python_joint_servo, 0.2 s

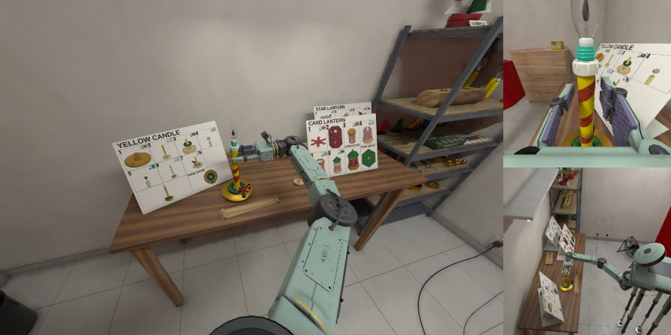R joints 41 83 -80 52 -15 93 -87, 826 64 977, -22 97 -7, 97 22 -1, 44. Torso joints 599. Base. Camera 243 0 1344, 81 0 -59, 0 -100 0
arm.servo_j([0.709, 1.452, -1.405, 0.908, -0.259, 1.616, -1.510])
arm.gripper.move(0.044)
torso.move(0.599)
base.move(0.000, 0.000, 0.000)

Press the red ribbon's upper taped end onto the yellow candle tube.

arm.servo_j([0.698, 1.455, -1.405, 0.907, -0.263, 1.619, -1.510])
